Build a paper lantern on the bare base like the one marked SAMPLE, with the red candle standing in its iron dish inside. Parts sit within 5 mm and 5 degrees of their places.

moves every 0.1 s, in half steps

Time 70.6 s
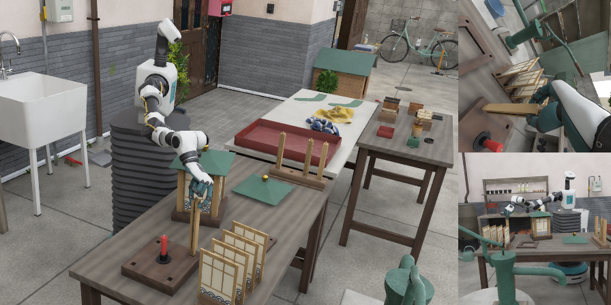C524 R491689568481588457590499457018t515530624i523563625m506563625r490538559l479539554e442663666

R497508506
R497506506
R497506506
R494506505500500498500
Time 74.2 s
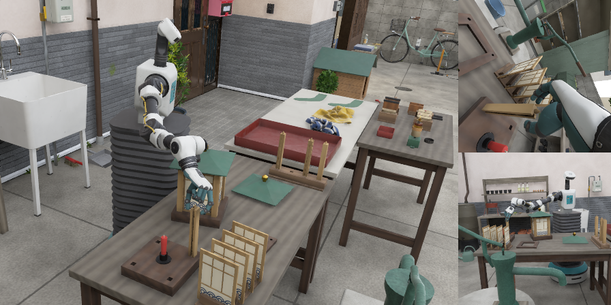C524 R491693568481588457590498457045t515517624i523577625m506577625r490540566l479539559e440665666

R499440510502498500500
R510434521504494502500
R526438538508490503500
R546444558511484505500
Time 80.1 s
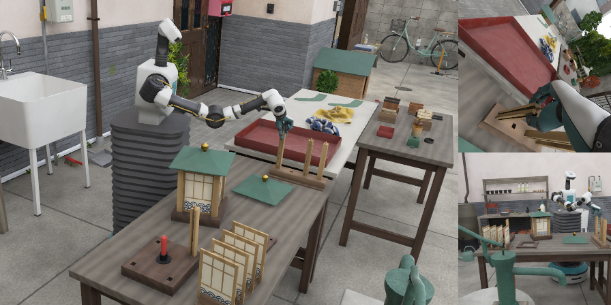C524 R591696764518598494543498590021t515528625i524564626m506564626r490540566l479539559e501673754

Rt501507498i500497499m500497499l500500499
Rt501514496i499494498m500495498r500500497l501500497
Rt502518494i499492497m500492496
Rr500500497
Rt502518494i499491497m499491496r500500497l501501497
Rm499491497
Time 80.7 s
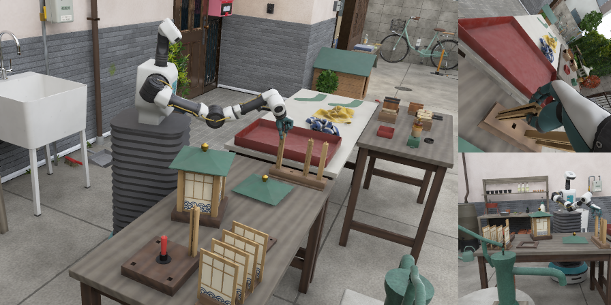C524 R591696764518598494543498590018t515530624i524563625m507564625r490540562l479539556e501673754

Rr500500497
Rr500501497l500500498
hold
Rr500497499l500500498
Rr500498500
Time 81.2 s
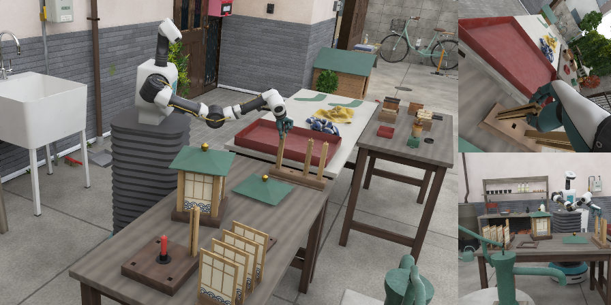C524 R591696764518598494543498590018t515530624i524563625m506564625r490539558l479540552e501673754

Rr500498500
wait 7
R496482502
R496466502
R498450502
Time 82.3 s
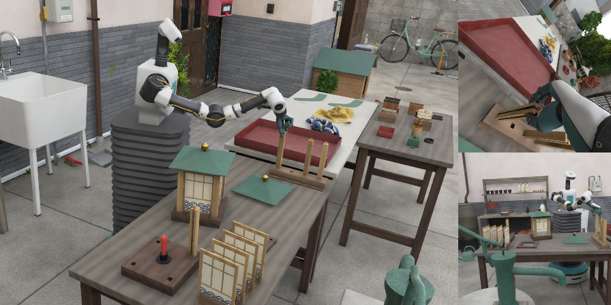C524 R591692764518598494543498590018t515530624i524563625m506564625r490538558l479540552e501672754

R500442498500502500500
R510438477500508500500
R519442452498516500500
R527444429500522500500
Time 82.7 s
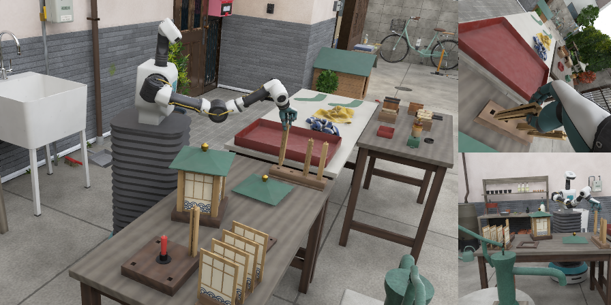C524 R594681757517598492550498587018t515530624i524563625m506564625r490538558l479540552e504665751

R530442415500524500500
R526444413500524500500
R520448422500522500500
R514458436500518500500
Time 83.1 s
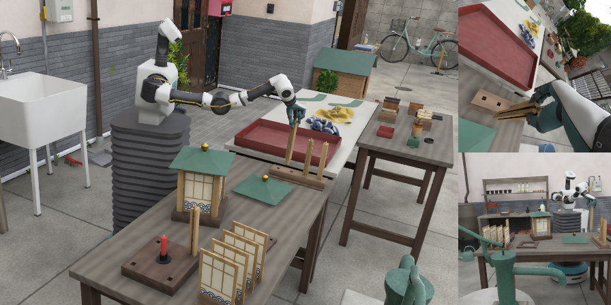C524 R600671740515598490563498578018t515530624i524563625m506564625r490538558l479540552e507651742

R511464447498516498500
R506474461498512498500
R502480476500508498500
R499488488500506500500
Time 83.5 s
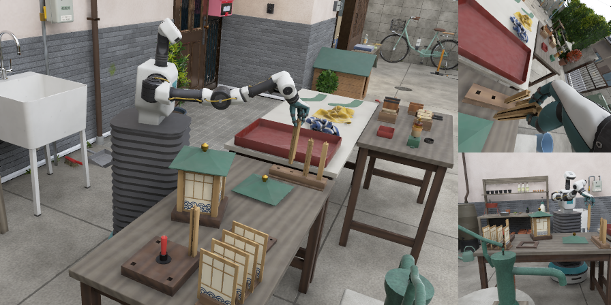C524 R601666732515598489569498572018t515530624i524563625m506564625r490538558l479540552e507643738

R498494496
hold
hold
hold
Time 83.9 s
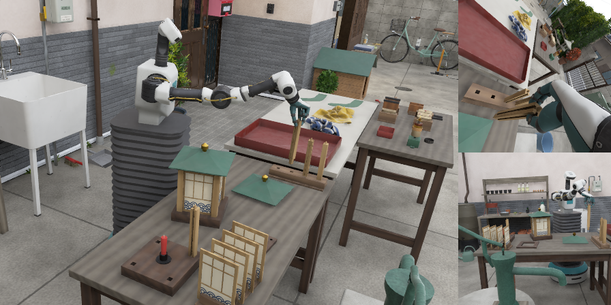C524 R602666731515598488570498572018t515530624i524563625m506564625r490538558l479540552e507642737

hold
hold
R494498505
hold
hold
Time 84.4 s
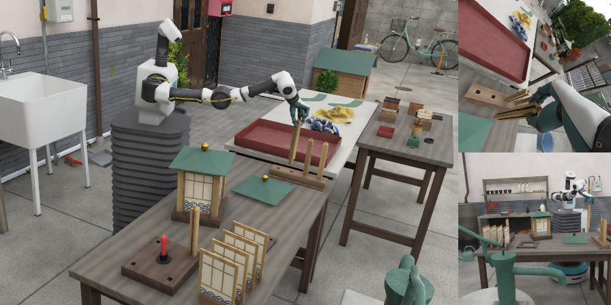C524 R601667731514598488570498572018t515530624i524563625m506564625r490538558l479540552e507643737

hold
B499498499
B498490494
B495480488
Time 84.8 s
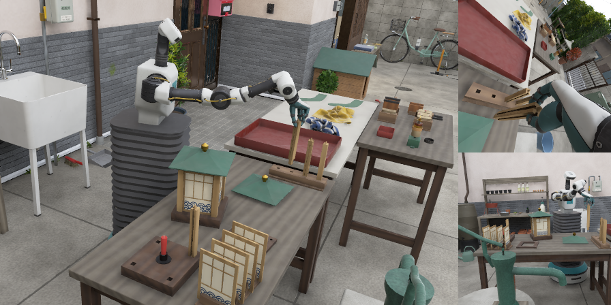C524 R601667730514598488570499571018t515530624i524563625m506564625r490538558l479540552e506643735

B493470483
B490462479
B489457476
B488455475
